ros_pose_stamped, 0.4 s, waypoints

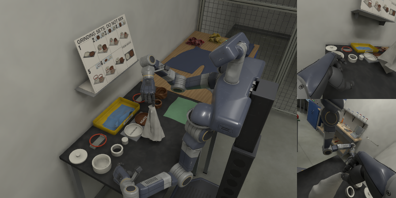R 379 92 322, -22 15 -97, -40 89 23, 0, tips 15 31 124, 18 46 124, 7 44 67, -10 42 60, -21 41 54. L 369 367 99, 10 -76 -64, -99 0 -15, 40, tips 15 -9 124, 15 -84 125, 7 -44 74, -10 -40 66, -21 -39 59. Base. Camera -92 982 1170, 38 -68 -63, -87 -49 1
right_pose: {position: {x: 0.3788, y: 0.0922, z: 0.3216}, orientation: {x: 0.218, y: -0.967, z: -0.096, w: 0.090}}
right_gripper: {position: 0.0000}
right_thumb: {thumb_x: 0.0151, thumb_y: 0.0306, thumb_z: 0.1242}
right_index: {index_x: 0.0176, index_y: 0.0456, index_z: 0.1238}
right_middle: {middle_x: 0.0066, middle_y: 0.0439, middle_z: 0.0673}
right_ring: {ring_x: -0.0098, ring_y: 0.0418, ring_z: 0.0602}
right_little: {little_x: -0.0211, little_y: 0.0407, little_z: 0.0542}
left_pose: {position: {x: 0.3685, y: 0.3666, z: 0.0986}, orientation: {x: 0.618, y: -0.662, z: 0.344, w: 0.249}}
left_gripper: {position: 0.0397}
left_thumb: {thumb_x: 0.0150, thumb_y: -0.0093, thumb_z: 0.1242}
left_index: {index_x: 0.0154, index_y: -0.0843, index_z: 0.1253}
left_middle: {middle_x: 0.0065, middle_y: -0.0437, middle_z: 0.0742}
left_ring: {ring_x: -0.0097, ring_y: -0.0405, ring_z: 0.0660}
left_little: {little_x: -0.0212, little_y: -0.0386, little_z: 0.0592}
base: {forward: 0.0000, left: 0.0000, turn_left: 0.000}

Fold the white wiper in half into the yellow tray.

right_pose: {position: {x: 0.3787, y: 0.0922, z: 0.3217}, orientation: {x: 0.218, y: -0.967, z: -0.096, w: 0.090}}
right_thumb: {thumb_x: 0.0157, thumb_y: 0.0350, thumb_z: 0.1233}
right_index: {index_x: 0.0180, index_y: 0.0423, index_z: 0.1226}
right_middle: {middle_x: 0.0066, middle_y: 0.0441, middle_z: 0.0672}
right_ring: {ring_x: -0.0099, ring_y: 0.0418, ring_z: 0.0603}
right_little: {little_x: -0.0208, little_y: 0.0407, little_z: 0.0536}
left_pose: {position: {x: 0.3684, y: 0.3666, z: 0.0986}, orientation: {x: 0.618, y: -0.662, z: 0.344, w: 0.249}}
left_gripper: {position: 0.0392}
left_thumb: {thumb_x: 0.0144, thumb_y: -0.0093, thumb_z: 0.1246}
left_index: {index_x: 0.0148, index_y: -0.0834, index_z: 0.1258}
left_middle: {middle_x: 0.0065, middle_y: -0.0437, middle_z: 0.0743}
left_ring: {ring_x: -0.0098, ring_y: -0.0406, ring_z: 0.0662}
left_little: {little_x: -0.0209, little_y: -0.0386, little_z: 0.0592}
